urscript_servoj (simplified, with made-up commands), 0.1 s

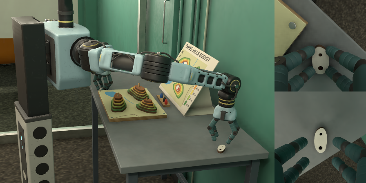R joints 98 68 -116 68 100 -74 51, 490 -520 876, 0 0 -100, 60 -80 0, 38, tips 18 -27 131, 19 27 131, -19 27 131, -19 -26 131. L joints 63 82 -85 127 73 -75 -18, 351 309 834, 0 0 -100, -42 91 0, 14, tips 19 15 130, 19 -15 130, -19 -15 130, -19 16 130. Torso joints 683. Base. Camera -436 -1490 1521, 46 82 -34, 88 -48 3
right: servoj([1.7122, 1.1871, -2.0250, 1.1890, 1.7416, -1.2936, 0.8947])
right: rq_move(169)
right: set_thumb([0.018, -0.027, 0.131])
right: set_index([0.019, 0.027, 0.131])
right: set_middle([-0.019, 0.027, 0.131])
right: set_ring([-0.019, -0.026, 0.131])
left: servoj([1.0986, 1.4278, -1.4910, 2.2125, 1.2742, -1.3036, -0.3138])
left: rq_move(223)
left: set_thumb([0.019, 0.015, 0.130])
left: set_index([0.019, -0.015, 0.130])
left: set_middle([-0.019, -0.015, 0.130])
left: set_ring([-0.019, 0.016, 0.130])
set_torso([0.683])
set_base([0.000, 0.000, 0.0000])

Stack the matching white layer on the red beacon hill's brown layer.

right: set_middle([-0.019, 0.027, 0.132])
right: set_ring([-0.019, -0.027, 0.131])
left: servoj([1.1042, 1.4340, -1.4853, 2.2206, 1.2828, -1.3115, -0.3152])
left: rq_move(254)
left: set_thumb([0.019, 0.002, 0.125])
left: set_index([0.019, 0.005, 0.121])
left: set_middle([-0.019, 0.004, 0.121])
left: set_ring([-0.019, -0.005, 0.121])
set_base([0.000, 0.000, 0.0002])
